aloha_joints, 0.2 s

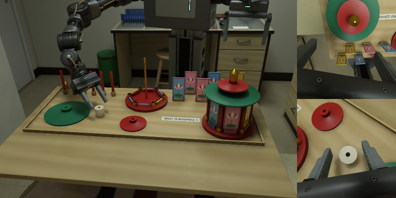R joints 79 23 -96 54 -36 26 -120, 724 -115 68, 25 69 -68, 94 -34 0, 58. L joints 134 33 -135 82 -78 38 128, 564 386 325, 0 0 -100, 0 -100 0, 110. Torso joints 695. Base. Camera 1472 455 595, -79 -37 -49, -40 91 -4
[2.337, 0.573, -2.362, 1.426, -1.366, 0.659, 2.237, 1.00, 1.380, 0.397, -1.677, 0.940, -0.636, 0.445, -2.093, 0.53, 0.695, 0.000, 0.000, 0.000]

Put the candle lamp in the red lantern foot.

[2.338, 0.573, -2.362, 1.427, -1.366, 0.659, 2.237, 1.00, 1.340, 0.373, -1.692, 0.885, -0.602, 0.461, -2.117, 0.53, 0.695, 0.000, 0.000, 0.000]
